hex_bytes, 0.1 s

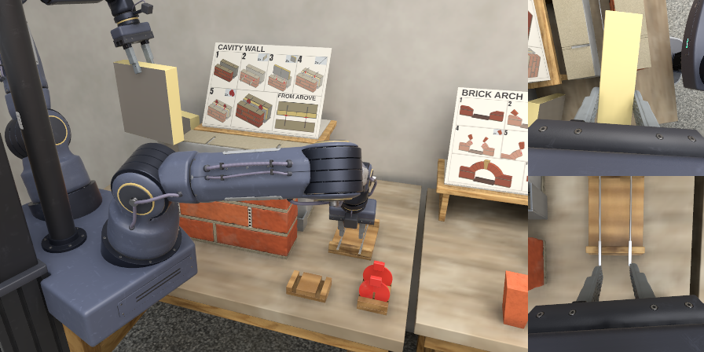R 219 665 1005, 9 93 36, 97 0 -26, 39. L -355 293 1325, 27 94 -18, -55 0 -83, 45. Base. Camera 766, -1 44 90, 100 2 0

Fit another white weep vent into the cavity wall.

800800800800800800A488058047FF800800800A7F8348197F3
